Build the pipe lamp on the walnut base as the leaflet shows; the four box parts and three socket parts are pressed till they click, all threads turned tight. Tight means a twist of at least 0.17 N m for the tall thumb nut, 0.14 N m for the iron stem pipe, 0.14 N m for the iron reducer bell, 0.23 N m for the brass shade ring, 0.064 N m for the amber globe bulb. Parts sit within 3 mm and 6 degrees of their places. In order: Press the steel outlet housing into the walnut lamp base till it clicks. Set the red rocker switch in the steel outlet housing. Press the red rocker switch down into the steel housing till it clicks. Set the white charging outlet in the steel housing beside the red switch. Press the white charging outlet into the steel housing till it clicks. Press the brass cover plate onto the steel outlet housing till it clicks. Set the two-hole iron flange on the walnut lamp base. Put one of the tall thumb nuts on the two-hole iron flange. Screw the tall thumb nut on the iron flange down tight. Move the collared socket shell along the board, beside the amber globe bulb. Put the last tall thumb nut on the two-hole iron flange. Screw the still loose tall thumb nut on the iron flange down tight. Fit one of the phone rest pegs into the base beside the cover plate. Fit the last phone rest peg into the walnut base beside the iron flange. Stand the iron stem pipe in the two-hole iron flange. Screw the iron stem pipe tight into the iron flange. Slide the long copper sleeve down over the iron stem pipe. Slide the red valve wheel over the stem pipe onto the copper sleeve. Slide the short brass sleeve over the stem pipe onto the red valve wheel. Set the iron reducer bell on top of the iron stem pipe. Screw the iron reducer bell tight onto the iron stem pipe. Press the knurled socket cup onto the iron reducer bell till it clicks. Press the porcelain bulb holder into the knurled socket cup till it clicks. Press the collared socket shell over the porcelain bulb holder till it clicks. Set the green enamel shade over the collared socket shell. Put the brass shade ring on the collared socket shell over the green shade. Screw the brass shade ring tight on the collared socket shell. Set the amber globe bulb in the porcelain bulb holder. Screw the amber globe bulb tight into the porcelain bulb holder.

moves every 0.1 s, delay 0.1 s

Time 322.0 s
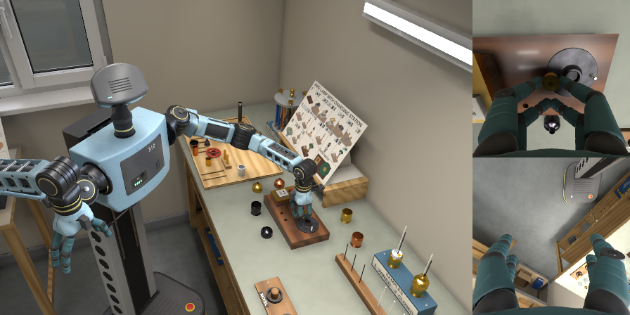C536 R409687411500600500550500586112t519434631i519566631m481566631r481434631e340652438 L564775531501600501510500401018t519517631i519482631m481494627r481505627e508718584

L502501512500571500500
L505501511500571500500
L507501509500572500500
L508501508500571500500
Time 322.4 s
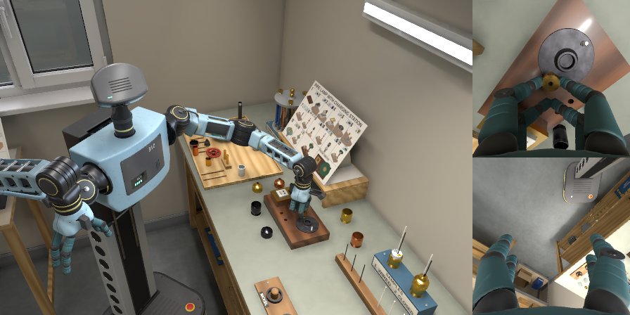C536 R409687411500600500550500586112t519434631i519566631m481566631r481434631e340652438 L565775535501600500443501418018t519517631i519482631m481494627r481505627e508717586

L510501506500571500500
L510501503500569500500
L509501501501560500500
L507501500501548500500
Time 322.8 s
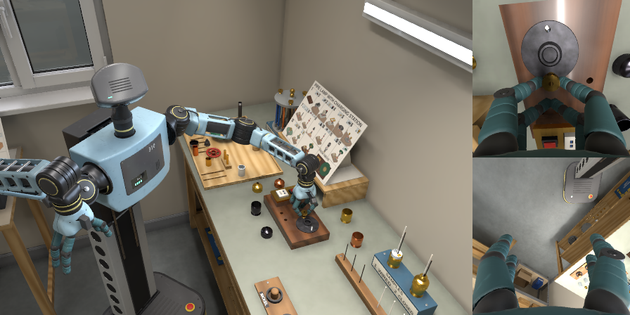C536 R409687411500600500550500586112t519434631i519566631m481566631r481434631e340652438 L568775537501600499401501484018t519517631i519482631m481494627r481505627e508715586

L504501500500530500500
L501501500500515500500
L500501500
hold
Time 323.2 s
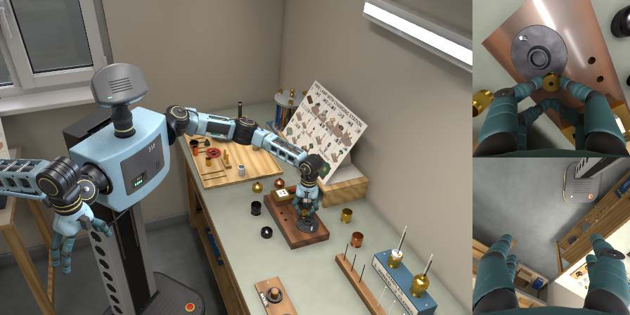C536 R409687411500600500550500586112t519434631i519566631m481566631r481434631e340652438 L570775537500600499404501527018t519517631i519482631m481494627r481505627e509714584

hold
hold
L498501500500497500500t500493498i500513496m500505498r500495498
L497501500500491500500t500499500i500499500m500499500r500499500
L495501500500478500500t500502500i500498500m500498500r500502500
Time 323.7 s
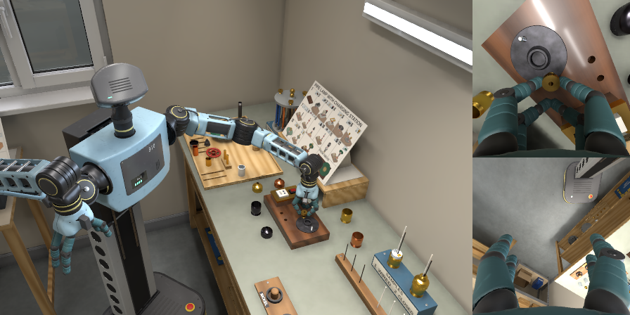C536 R409687411500600500550500586112t519434631i519566631m481566631r481434631e340652438 L570775537500600499403501526019t519517631i519482631m481493627r481505627e509714584

L493501500500464500500t500504500i500496500m500496500r500504500
L491500500500449500500t500505500i500496500m500496500r500505500
L489499499500438500500
L489498497500432501500t500501500i500499500m500493502r500508502e497508502
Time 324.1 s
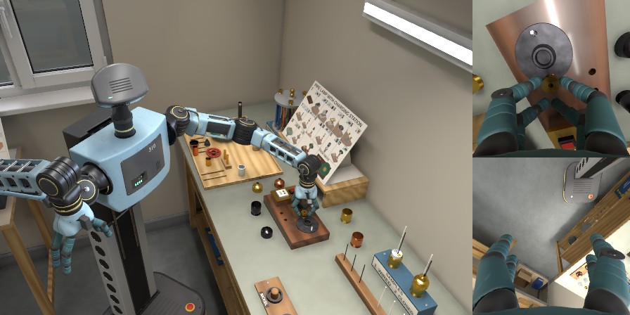C536 R409687411500600500550500586112t519434631i519566631m481566631r481434631e340653438 L568776536501600499400501493026t519521631i519478631m481490628r481509627e509715585

L489499495500429501500i500501500m500492503r500509503
L491499492499428501500m500492503r500509503
L493499491500428500500m500494502r500507502
L495498490500428500500m500496501
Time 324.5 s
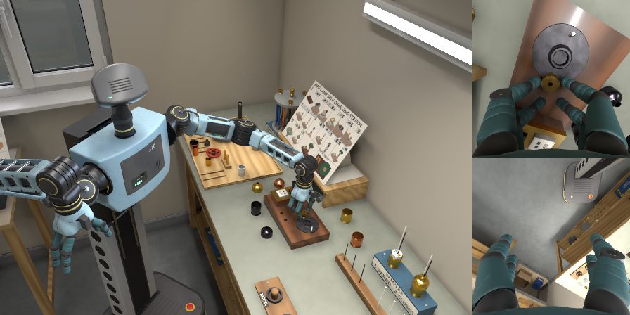C536 R409687411500600500550500586112t519434631i519566631m481566631r481434631e340653438 L565775534500600499443499418028t519522631i519478631m481482630r481518630e507717586

L497499489500428501500m500497500r500503501
L499499489500428501500m500498500
L502499489500428500500
L504499490500428500500
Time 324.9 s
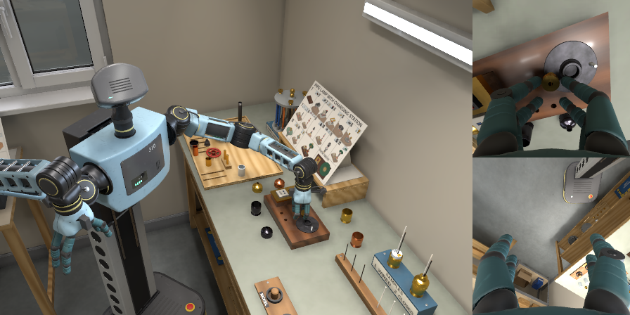C536 R409687411500600500550500586112t519434631i519566631m481566631r481434631e340653438 L564775531500600499512499401028t519522631i519478631m481479631r481521631e508718584

L506499492500428500500
L507499493500428500500
L509499495500428500500
L510499497500428500500
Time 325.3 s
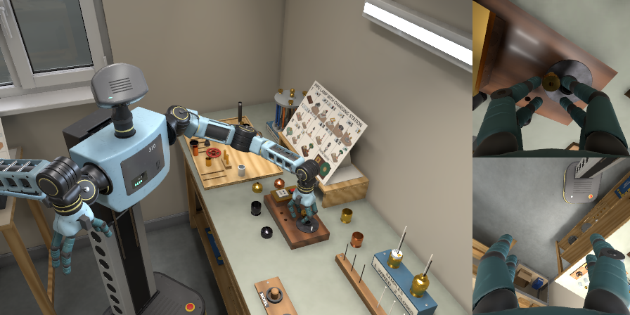C536 R409687411500600500550500586112t519434631i519566631m481566631r481434631e340653438 L566775528500600499587500450028t519522631i519478631m481478631r481522631e508720577

L511499499500428500500
L511498502500428500500
L510498504500428500500e499502487
L509499507500428500500
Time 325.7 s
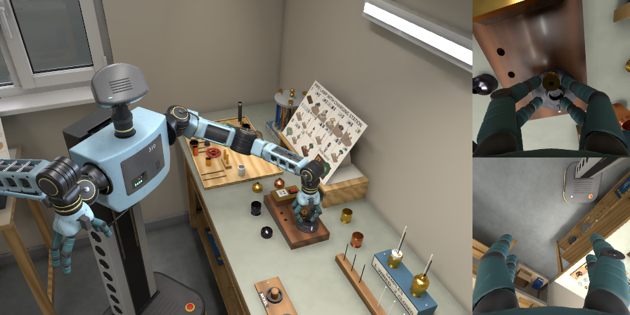C536 R409687411500600500550500586112t519434631i519566631m481566631r481434631e340653438 L570775527500600500595500530028t519522631i519478631m481478631r481522631e508719573

L507500509500428500500
L505499510500428500500
L503499511500428500500
L501499512500428500500
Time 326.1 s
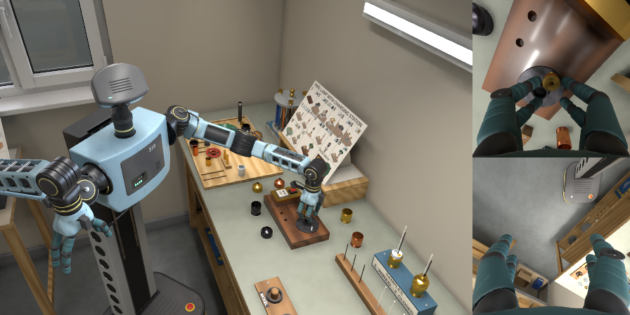C536 R409687411500600500550500586112t519434631i519566631m481566631r481434631e340653438 L573774530500600499543501590028t519522631i519478631m481478631r481522631e508720572

L500499512500430500500
L499499510500440500500
L498499508500453500500
L497500505500471500500
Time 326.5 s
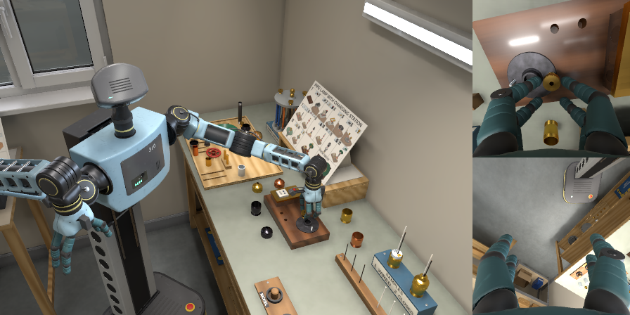C536 R409687411500600500550500586112t519434631i519566631m481566631r481434631e340653438 L573774533500600499469501595028t519522631i519478631m481478631r481522631e507722573

L498499503
L499499502500495500500
hold
hold
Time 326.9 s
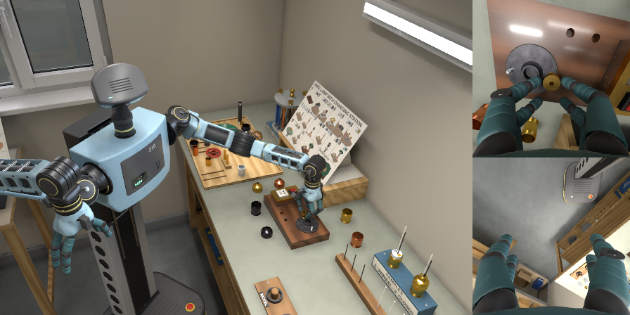C536 R409687411500600500550500586112t519434631i519566631m481566631r481434631e340653438 L573774534500600500452500587028t519522631i519478631m481478631r481522631e507723574

hold
L499500499500506500500t500494500i500505500m500504500r500495500
L500499498500513500500
L500499496500527500500t500494500m500504500
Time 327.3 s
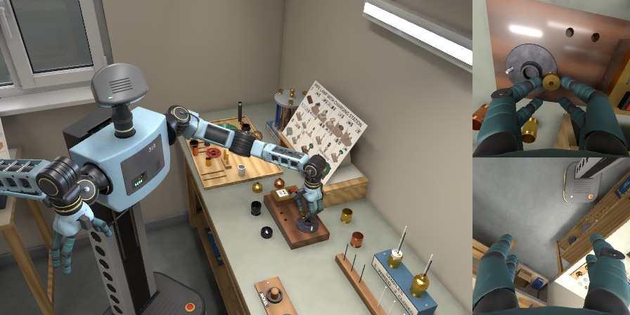C536 R409687411500600500550500586112t519434631i519566631m481566631r481434631e340653438 L573774534500600500454500589024t519520631i519480631m481480631r481520631e507722574

L501499494500540500500t500500499i500499500m500504500r500495500
L501500492500553500500t500498499i500501499m500502500r500499500
L499500490500563500500t500492497i500510497m500507498r500492497
L497499489500568500500t500486495i500519493m500515494r500485493
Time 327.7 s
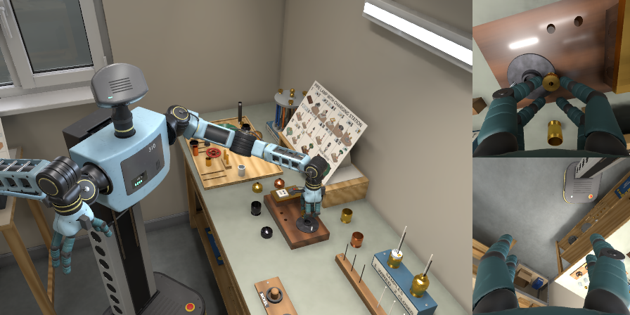C536 R409687411500600500550500586112t519434631i519566631m481566631r481434631e340653438 L573774532500600500499500600022t519519631i519480631m481483631r481516631e508721572

L495499490500571500500t500483493i500524490m500520490r500480490e500498496
L493499491500571500500m500515492e500500498
L491499492499571500500m500510495r500490495
L489499494499571500500r500491496
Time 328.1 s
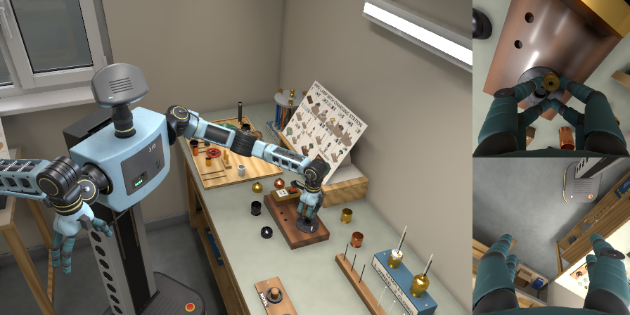C536 R409687411500600500550500586112t519434631i519566631m481566631r481434631e340653438 L572775529500600500571500570019t519517631i519482631m481494627r481505626e508720571

L488499496500571500500
L487499498500572500500
L487499501500572500500
L488499503500571500500
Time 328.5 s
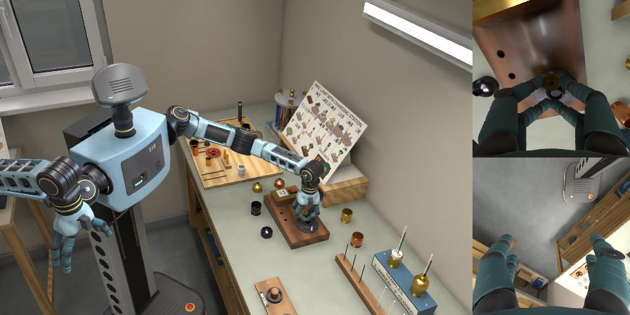C536 R409687411500600500550500586112t519434631i519566631m481566631r481434631e340653438 L569775527500600500600500496019t519517631i519482631m481494627r481505626e508720574

L488499505500571500500
L490499507500571500500
L491499509500572500500
L493499510500571501500
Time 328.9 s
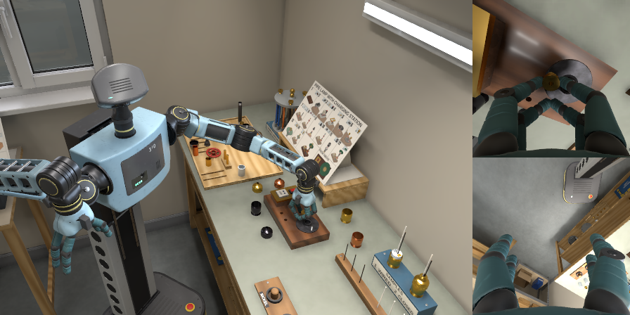C536 R409687411500600500550500586112t519434631i519566631m481566631r481434631e340653438 L565775529500600500557500418019t519517630i519482631m481493627r481505626e508719581

L495499511500571501500
L498499512500571500500
L500499512500572500500
L502499512500572500500
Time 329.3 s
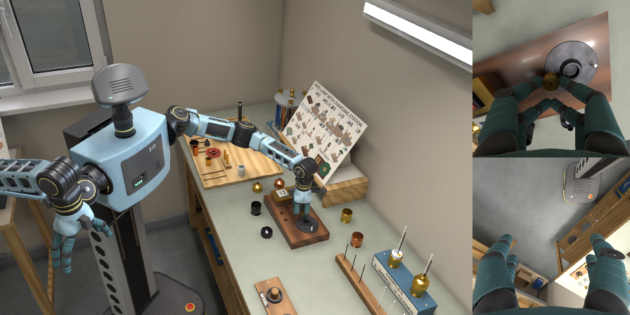C536 R409687411500600500550500586112t519434631i519566631m481566631r481434631e340653438 L564775533500600500480500402018t519517630i519482631m481493627r481505626e508717585

L504499511500571500500
L506499509500571500500
L508499508500571500500
L509499506500572500500
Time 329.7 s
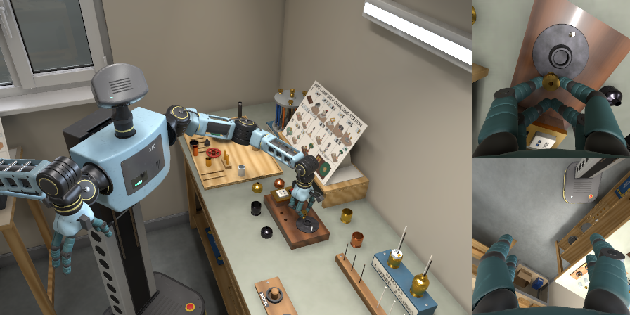C536 R409687411500600500550500586112t519434631i519566631m481566631r481434631e340653438 L566775536500600500420500439018t519517630i519482631m481493627r481505626e508715586

L510499503500570500500
L509499501500560500500
L507499500500547500500
L504499500500529500500
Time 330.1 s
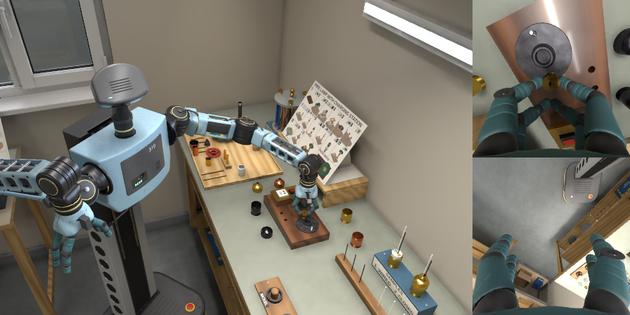C536 R409687411500600500550500586112t519434631i519566631m481566631r481434631e340653438 L569775537500600500401500510018t519517630i519482631m481493627r481505626e509714585

hold
hold
hold
hold
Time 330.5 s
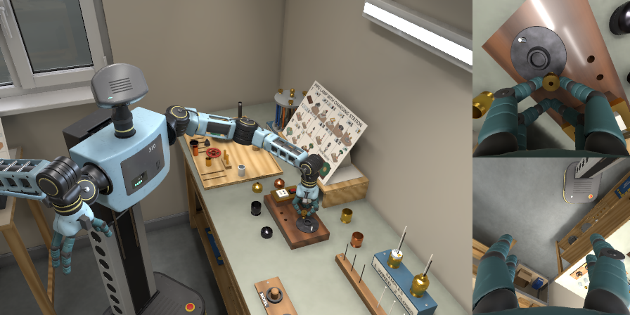C536 R409687411500600500550500586112t519434631i519566631m481566631r481434631e340653438 L570775536500600500404500529018t519517630i519482631m481493627r481505626e509713583

L499499501500497500500t500488496i501518493m500507497r500493497
L498499501500491500500t500496499i500506498m500502499r500498499
L496499501500478500500t500501500i500499500m500499500r500501500
L493499501499465500500t500503500i500497500m500497500r500503500e498506504
L491499500499449500500t500504500i500496500m500496500r500504500
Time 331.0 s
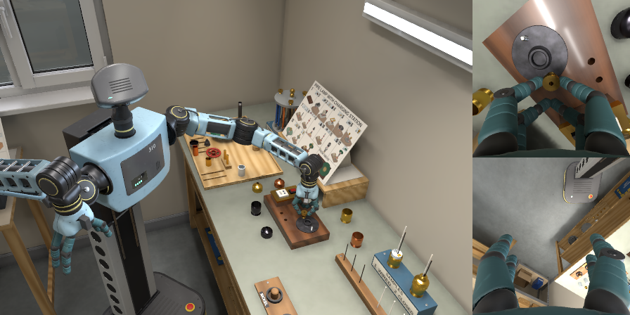C536 R409687411500600500550500586112t519434631i519566631m481566631r481434631e340653438 L570775537500600500402500520021t519518631i519481631m481492627r481506627e509713584

L489500499500438500500
L489500497500431500500m500496501r500504501
L489500495500429500500i500499500m500493502r500509502
L491499493500428500500m500492503r500510503
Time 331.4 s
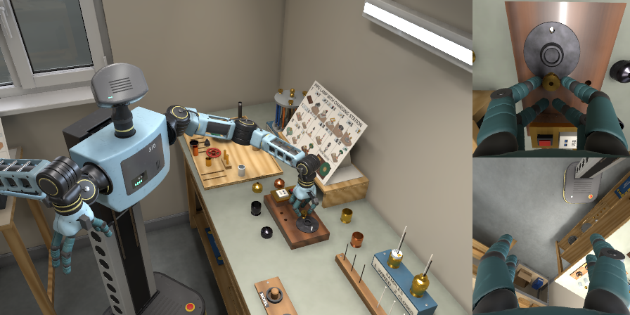C536 R409687411500600500550500586112t519434631i519566631m481566631r481434631e340652438 L566775536500600500414500448028t519522631i519478631m481488628r481510627e508716586

L492499492500428500500m500492503r500510503
L494499490500428500500m500494502
L496499489500428500500m500496501
L499499489500428500500r500502501
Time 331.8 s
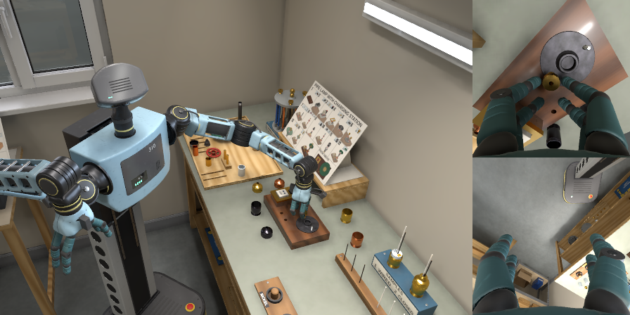C536 R409687411500600500550500586112t519434631i519566631m481566631r481434631e340652438 L564774533500600500480500402028t519522631i519477631m481480631r481520630e508717584

L502499489500427500500
L504499490500428500500
L506500492500428500500r500501500
L507499493500428499500m500499500
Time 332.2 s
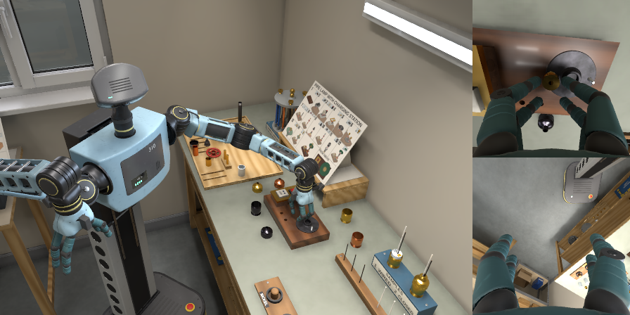C536 R409687411500600500550500586112t519434631i519566631m481566631r481434631e340652438 L565774529500600500559500419028t519522631i519477631m481479631r481522631e508719580

L509499495500428499500e500505483
L510499497500428499500
L510500499500428500500
L510500502500428500500
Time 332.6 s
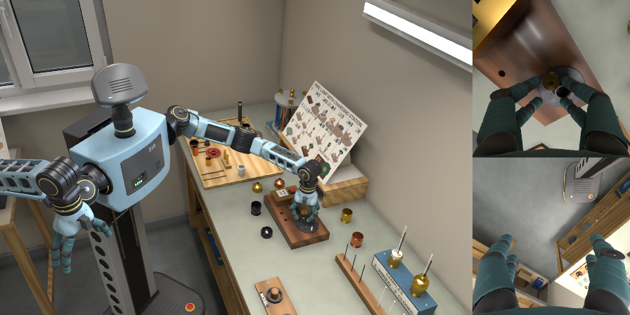C536 R409687411500600500550500586112t519434631i519566631m481566631r481434631e340653438 L568774527500600500598500478028t519522631i519477631m481478631r481522631e508720576

L510499504500428500500
L509499506500428500500
L508499508500428500500
L506499510500428500500
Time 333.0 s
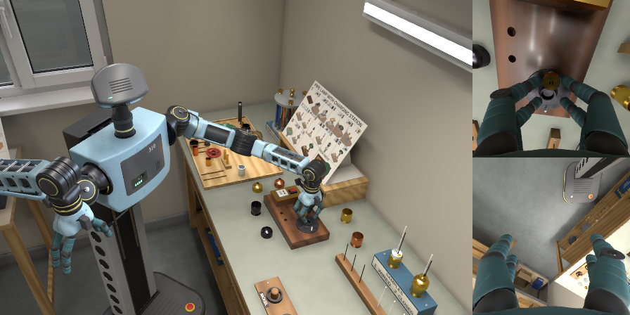C536 R409687411500600500550500586112t519434631i519566631m481566631r481434631e340653438 L572774528500600500576500565028t519522631i519477631m481478631r481522631e508720572

L504499511500428500500
L501500512500428500500
L499500512501430500500
L498500510501439500500e496507503
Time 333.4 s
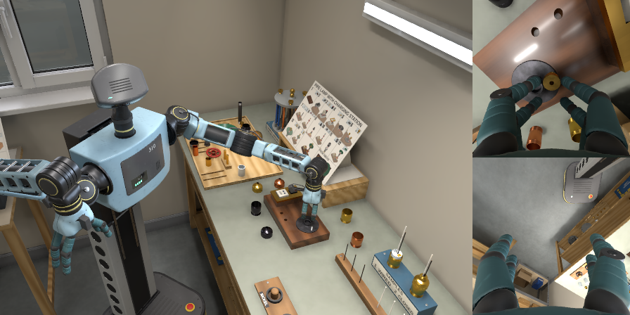C536 R409687411500600500550500586112t519434631i519566631m481566631r481434631e340653438 L573774531500600500514501599028t519522631i519477631m481478631r481522631e508720572

L498499508500453500500e496508501
L498499505500471500500e497505501
hold
hold
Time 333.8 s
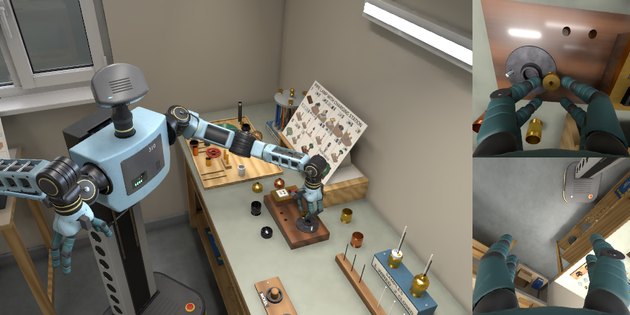C536 R409687411500600500550500586112t519434631i519566631m481566631r481434631e340653438 L573774534500600500454500589028t519522631i519477631m481478631r481522631e507723573

hold
hold
L499499500500505500500t500495500i500505500m500504500r500496500
L500499499500513500500
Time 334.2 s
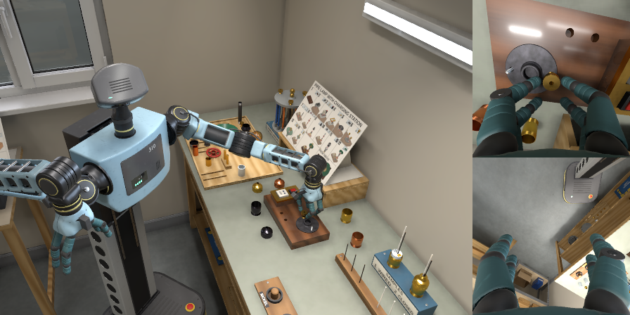C536 R409687411500600500550500586112t519434631i519566631m481566631r481434631e340653438 L573774534500600500453500588027t519521631i519478631m481478631r481522631e507723573

L501499496500527500500t500495500m500504500r500496500
L501500494500540500500t500501500i500499500m500504500r500496500
L500500492500553500500i500499500m500504500r500496500
L499500491500562500500t500496499i500505499m500503499r500497499
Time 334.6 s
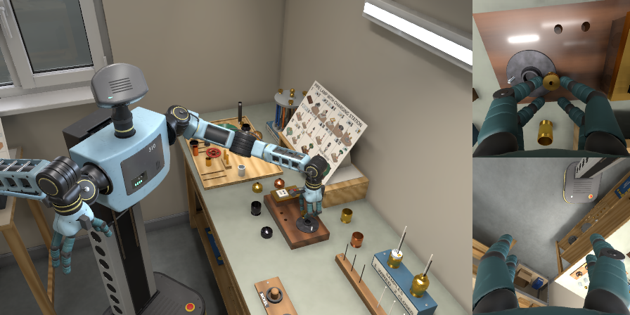C536 R409687411500600500550500586112t519434631i519566631m481566631r481434631e340653438 L573774533500600500483500598023t519520631i519480631m481482631r481518631e508721572

L497499490500568500500t500490497i500514496m500510496r500490496
L495499490499570500500t500484494i500522491m500517492r500482492
L493499491499571500500t499484494i500523490m500518492r500482492
L491499493500571500500t499483494i500523490r500487494
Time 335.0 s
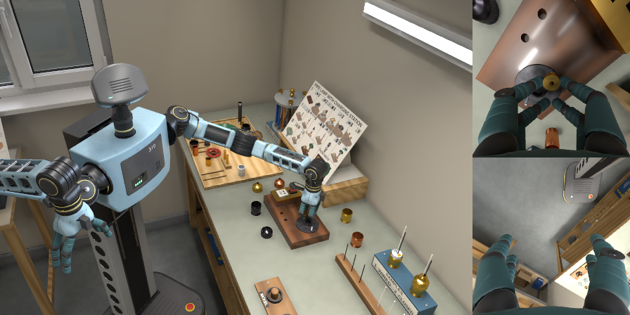C536 R409687411500600500550500586112t519434631i519566631m481566631r481434631e340653438 L573774529500600500556500583019t519518631i519482631m481493627r481506627e508720571

L489499494500571500500
L488499496500571500500t500484494
L488499498500571500500
L487499501500572500500e499502512
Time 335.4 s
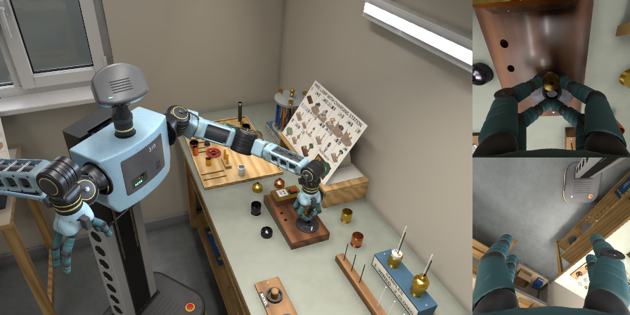C536 R409687411500600500550500586112t519434631i519566631m481566631r481434631e340653438 L570774527500600500599500516019t519517631i519482631m481494626r481506627e508719573

L488499503500571500500e498502513
L489499505500571500500
L490499507500571501500
L491499509500571501500
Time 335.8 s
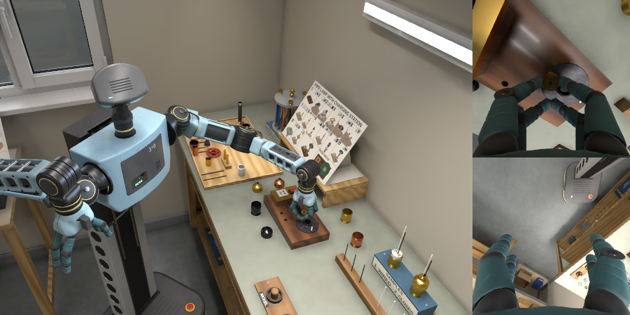C536 R409687411500600500550500586112t519434631i519566631m481566631r481434631e340653438 L566775529501600500573500432019t519517631i519482631m481494626r481506627e508719579

L493499510500571500500
L495499511500571500500
L497499512500571500500
L500499512500571500500
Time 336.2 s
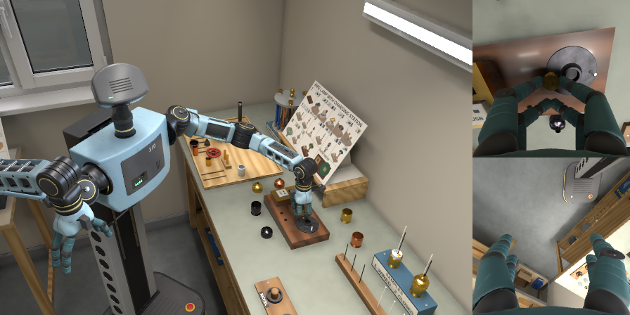C536 R409687411500600500550500586112t519434631i519566631m481566631r481434631e340653438 L564775532501600500500500400019t519517631i519482631m481494626r481506627e508718584

L502499511500571500500
L505499511500572500500
L506499509500572500500
L508500508500571500500
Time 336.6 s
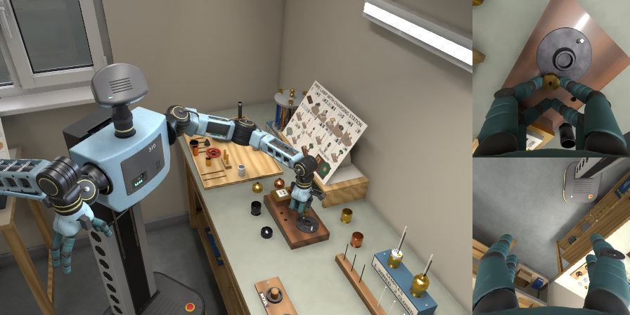C536 R409687411500600500550500586112t519434631i519566631m481566631r481434631e340653438 L565775535500600500427500431019t519517631i519482631m481494626r481506627e508716586

L509499506500571500500
L510499504500569500500
L509499502500560500500
L507499500500547500500
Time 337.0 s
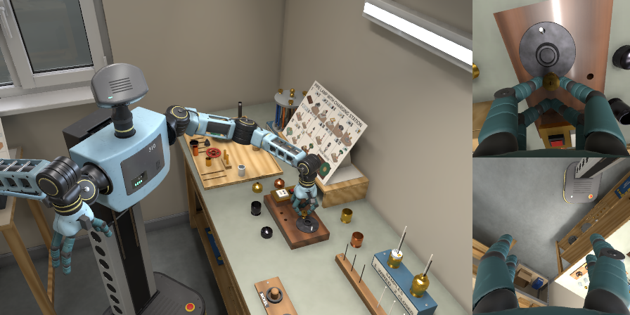C536 R409687411500600500550500586112t519434631i519566631m481566631r481434631e340653438 L568775537500600500400500494019t519517631i519482631m481494626r481506627e509714585

L504499500500529500500
hold
hold
hold
